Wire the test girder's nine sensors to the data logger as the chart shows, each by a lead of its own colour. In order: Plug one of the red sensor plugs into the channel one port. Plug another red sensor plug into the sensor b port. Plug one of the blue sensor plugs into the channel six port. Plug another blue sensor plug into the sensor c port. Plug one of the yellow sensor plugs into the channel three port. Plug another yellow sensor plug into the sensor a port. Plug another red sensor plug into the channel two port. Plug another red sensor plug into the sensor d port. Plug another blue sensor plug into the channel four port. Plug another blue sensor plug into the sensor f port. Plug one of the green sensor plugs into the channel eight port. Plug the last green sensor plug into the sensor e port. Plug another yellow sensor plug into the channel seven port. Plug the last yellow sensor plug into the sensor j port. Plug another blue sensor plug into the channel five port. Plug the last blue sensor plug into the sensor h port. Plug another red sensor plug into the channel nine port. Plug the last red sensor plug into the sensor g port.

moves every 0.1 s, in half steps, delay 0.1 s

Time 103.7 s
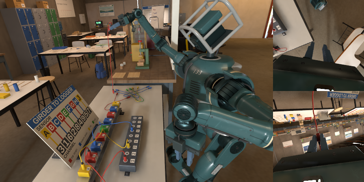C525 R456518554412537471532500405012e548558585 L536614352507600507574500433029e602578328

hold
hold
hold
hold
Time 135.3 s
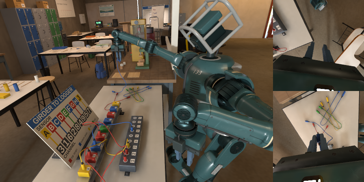C525 R461586596500600501597501475012e527557569 L536614352507599508574500433029e601578328

R520432472469552518500e555490547
R520432470471552523500e569502561
R518432468473554525500
R516430470474554527500
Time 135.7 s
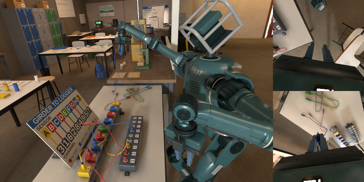C525 R466569588480596478576501435012e537555577 L536614352507599508574500433029e601578328

R514430469478554530500
R516430470482554532500
R516428470484552532500
R514428471488552535500
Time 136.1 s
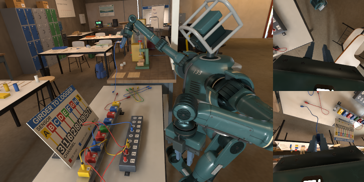C525 R470553582450584477543501410012e550560587 L536614352507599508574500433029e601578328

R514428471492554535500
R516428472495554536500
R516428472499552536500
R513426473503552537500e502480496
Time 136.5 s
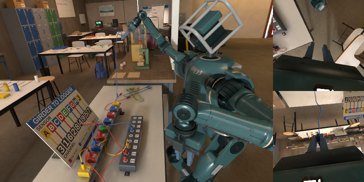C525 R473537575424566498503501400012e556563590 L536614352507599508574500433029e601578328

R513430473506552535500e495468489
R513440477506544529500
R510454483507534523500
R505472491504520513500
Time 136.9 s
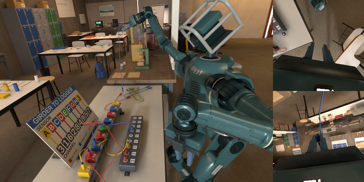C525 R477522570416544531466500406012e555557588 L536614352507599508574500433029e601578328

R502488496503508506500
R500496500502502502500
hold
hold
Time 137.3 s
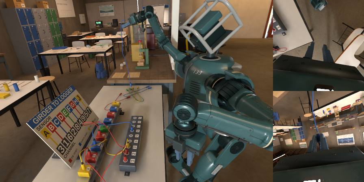C525 R478518568416537540457500410012e554555586 L536614352507599508574500433029e601578328

hold
hold
hold
hold
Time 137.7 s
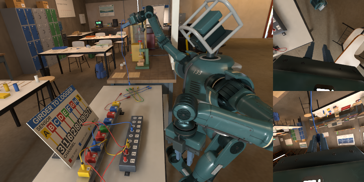C525 R477518568416537540457500410012e553555586 L536614352507599508574500433029e601578328

hold
hold
R500500500500502500500
hold
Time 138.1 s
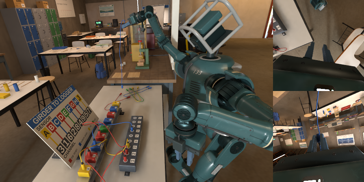C525 R477518568416537540457500410012e553555586 L536614352507599508574500433029e601578328

hold
hold
hold
hold
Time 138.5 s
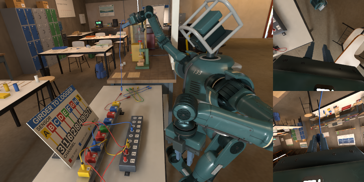C525 R477518568417538540456500410012e553555586 L536614352507599508574500433029e601578328

hold
hold
hold
hold
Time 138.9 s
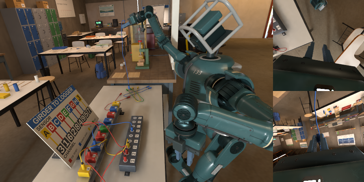C525 R477518568417538540456500410012e553555586 L536614352507599508574500433029e601578328

hold
hold
hold
hold
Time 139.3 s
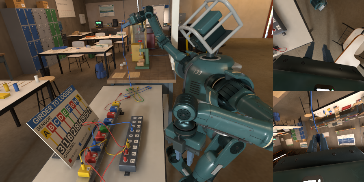C525 R477518568417538540456500410012e553555586 L536614352507599508574500433029e601578328

hold
hold
hold
hold
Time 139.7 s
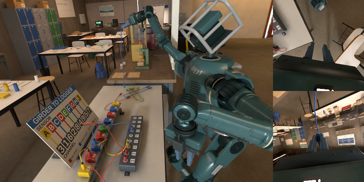C525 R477518568417538540456500410012e553555586 L536614352507599508574500433029e601578328

hold
hold
hold
hold
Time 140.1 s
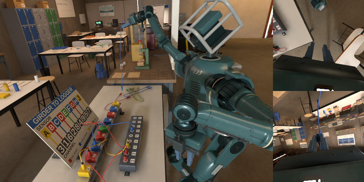C525 R477518568417538540456500410012e553555586 L536614352507599508574500433029e601578328

hold
hold
hold
hold
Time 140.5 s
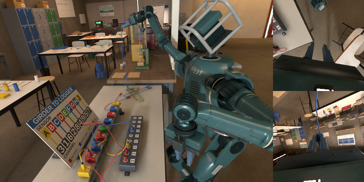C525 R477518568417538540456500410012e553555586 L536614352507599508574500433029e601578328

hold
hold
hold
hold
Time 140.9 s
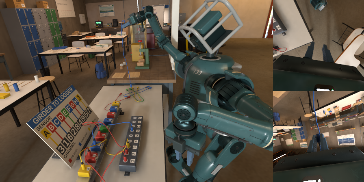C525 R477518568417538540456500410012e553555586 L536614352507599508574500433029e601578328

hold
hold
hold
hold
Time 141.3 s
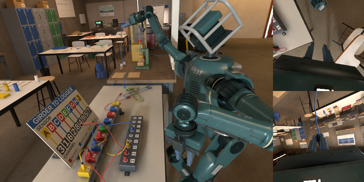C525 R477518568417538540456500410012e553555586 L536614352507599508574500433029e601578328

hold
hold
hold
hold
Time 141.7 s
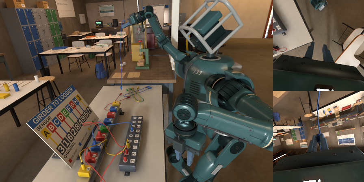C525 R477518568417538540456500410012e553555586 L536614352507599508574500433029e601578328

hold
hold
hold
hold
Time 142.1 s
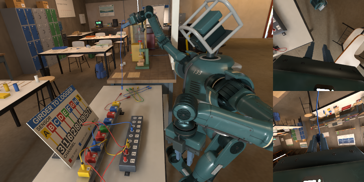C525 R477518568417538540456500410012e553555586 L536614352507599508574500433029e601578328

hold
hold
hold
hold
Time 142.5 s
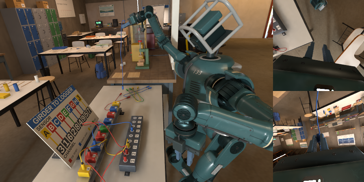C525 R477518568417538540456500410012e553555586 L536614352507599508574500433029e601578328

hold
hold
hold
hold
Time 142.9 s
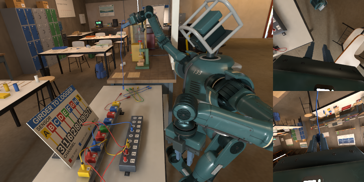C525 R477518568417538540456500410012e553555586 L536614352507599508574500433029e601578328

hold
hold
hold
hold
